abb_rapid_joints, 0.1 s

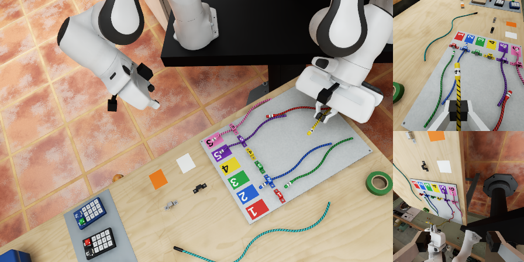R joints -5 -11 -6 141 39 56 22, 517 -363 1019, 10 53 -84, -82 -44 -38, 80. L joints 108 24 -73 137 138 19 60, 532 92 942, 63 -42 -65, -55 -83 0, 5. Camera 1003 -4 1793, -43 -24 -87, -13 97 -21
T_ROB_R: MoveAbsJ [-4.8,-10.7,-5.5,141.1,39.2,56.0,22.2], vmax, fine, tool0;
T_ROB_R: g_MoveTo 80.0;
T_ROB_L: MoveAbsJ [108.5,24.2,-73.4,136.5,138.4,19.2,59.7], vmax, fine, tool0;
T_ROB_L: g_MoveTo 4.7;

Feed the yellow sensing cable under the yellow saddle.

T_ROB_R: MoveAbsJ [-4.8,-10.7,-5.5,141.2,39.3,55.9,22.2], vmax, fine, tool0;
T_ROB_L: MoveAbsJ [112.5,20.2,-76.8,136.1,136.5,20.4,55.9], vmax, fine, tool0;
T_ROB_L: g_MoveTo 0.0;
